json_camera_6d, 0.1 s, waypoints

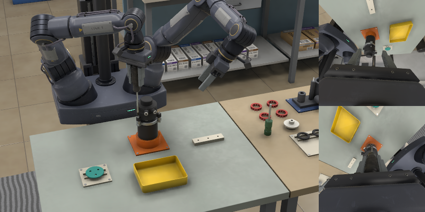R -80 -87 1795, 2 85 52, -84 -27 46, 29. L 151 -83 1817, -56 69 46, -5 52 -85, 61. Base. Camera 1146, -2 -85 -52
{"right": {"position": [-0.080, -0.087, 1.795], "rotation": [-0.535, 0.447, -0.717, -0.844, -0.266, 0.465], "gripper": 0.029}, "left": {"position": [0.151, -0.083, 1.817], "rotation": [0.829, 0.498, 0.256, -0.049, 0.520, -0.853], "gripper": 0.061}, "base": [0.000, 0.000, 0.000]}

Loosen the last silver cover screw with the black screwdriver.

{"right": {"position": [-0.080, -0.086, 1.796], "rotation": [-0.944, 0.186, -0.272, -0.329, -0.485, 0.810], "gripper": 0.019}, "left": {"position": [0.151, -0.082, 1.817], "rotation": [0.829, 0.498, 0.256, -0.049, 0.520, -0.853], "gripper": 0.061}, "base": [-0.001, 0.000, 0.000]}
